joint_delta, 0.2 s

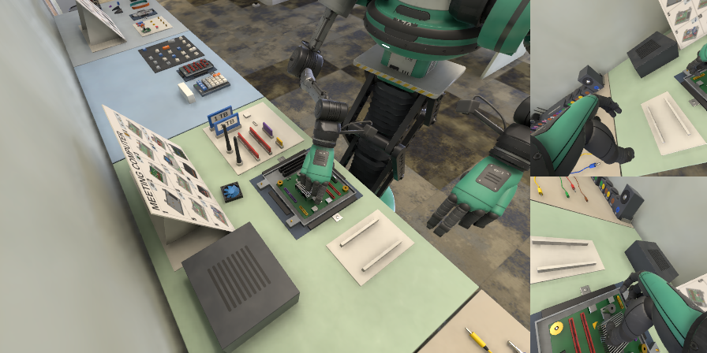R joints 31 11 -52 96 14 -72 28, 458 64 72, 0 1 -100, 89 47 0, 39, tips 15 9 118, 15 83 117, 6 44 74, -10 40 66, -22 39 59. L joints -7 57 12 129 49 -78 26, 413 329 212, 0 -1 -100, -100 1 0, 68, tips 16 -5 125, 23 -88 126, 6 -89 126, -10 -40 66, -21 -39 59. Torso joints 382. Base. Camera 846 295 703, -39 -47 -79, -72 69 -5

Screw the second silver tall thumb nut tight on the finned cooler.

R507511503496545520453488t501510489i501490490m500500500r500500500l500500500 L500500500500500500500499t500500500i500500500m500500500r500500500l500500499 B500500500
